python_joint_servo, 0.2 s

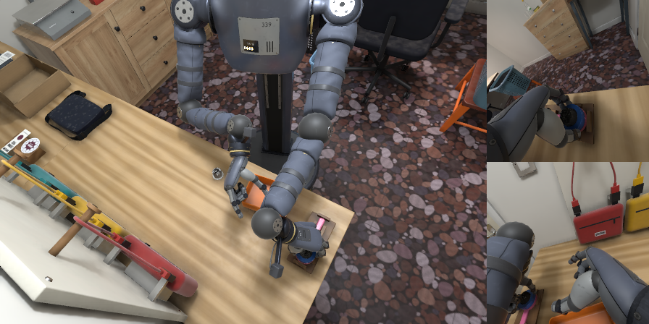R joints 29 8 -52 107 -16 -74 114, 570 60 140, 50 65 -58, 79 -61 0, 57, tips 15 -2 124, 15 96 126, 6 44 74, -10 40 66, -22 39 60. L joints 56 -3 -22 41 -17 -110 110, 648 225 41, 1 -1 -100, 21 -98 1, 47, tips 16 -15 125, 24 -77 125, 5 -77 125, -10 -43 56, -22 -42 51. Torso joints 716. Base. Camera 866 193 871, -49 -22 -84, -23 97 -12
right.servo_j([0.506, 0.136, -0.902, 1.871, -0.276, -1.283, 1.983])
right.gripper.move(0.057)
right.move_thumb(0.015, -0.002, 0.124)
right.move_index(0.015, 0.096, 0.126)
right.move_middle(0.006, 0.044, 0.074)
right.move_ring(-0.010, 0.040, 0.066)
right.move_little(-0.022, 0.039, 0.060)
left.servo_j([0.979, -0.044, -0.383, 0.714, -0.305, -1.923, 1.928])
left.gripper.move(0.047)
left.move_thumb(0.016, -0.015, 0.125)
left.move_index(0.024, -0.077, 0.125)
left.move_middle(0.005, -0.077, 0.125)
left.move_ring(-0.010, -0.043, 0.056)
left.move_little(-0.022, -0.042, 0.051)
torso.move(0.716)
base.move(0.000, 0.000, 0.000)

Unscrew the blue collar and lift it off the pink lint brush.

right.servo_j([0.508, 0.135, -0.901, 1.870, -0.274, -1.285, 1.981])
right.move_thumb(0.015, -0.003, 0.125)
right.move_little(-0.021, 0.039, 0.060)
left.servo_j([0.993, -0.043, -0.406, 0.687, -0.285, -1.915, 1.923])
left.gripper.move(0.043)
left.move_index(0.024, -0.078, 0.126)
left.move_little(-0.021, -0.041, 0.051)
torso.move(0.715)
